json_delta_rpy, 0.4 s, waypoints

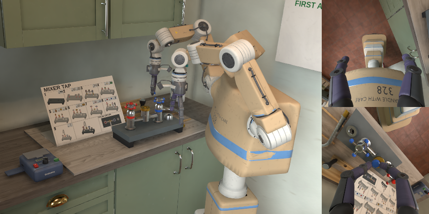R 287 -460 262, 2 3 -100, 35 94 4, 16, tips 0 -16 146, 0 16 146. L 282 -34 307, 0 0 -100, 0 -100 0, 126, tips 0 75 146, 0 -74 147. Base. Camera 685 1302 864, -23 -91 -35, -97 22 6

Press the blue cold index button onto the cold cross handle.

{"right": {"position": {"x": 1.8, "y": 1.2, "z": 0.0}, "rotation": {"roll": -0.1, "pitch": 0.1, "yaw": 0.0}, "grip": 0.00, "thumb": {"thumb_x": 0.0, "thumb_y": 5.9, "thumb_z": -2.2}, "index": {"index_x": 0.0, "index_y": -9.1, "index_z": -3.1}}, "left": {"position": {"x": 1.9, "y": 1.2, "z": -0.3}, "rotation": {"roll": -0.1, "pitch": 0.0, "yaw": 0.0}}, "base": {"forward": -35.5, "left": -26.8, "turn_left": 0.0}}
